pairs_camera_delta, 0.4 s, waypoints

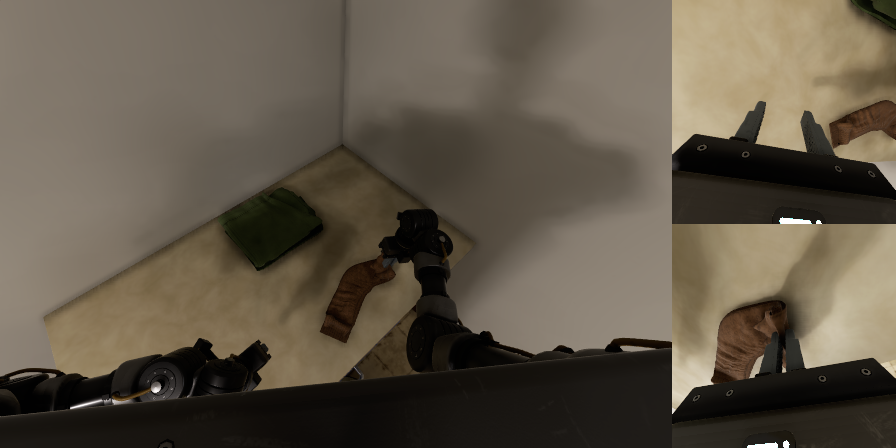R 163 123 868, -23 60 76, 95 -4 32, 7. L -196 316 655, -3 22 97, 77 -62 17, 51. Base. Head -5 55. Camera 1629, 0 -57 -82

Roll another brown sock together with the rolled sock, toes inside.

R: position x=-16 y=-4 z=-12 rotation rx=+4.0 ry=+11.7 rz=-9.4 grip=-1 | L: position x=+0 y=+0 z=+0 | base forward=+0 left=+0 turn_left=+0.0
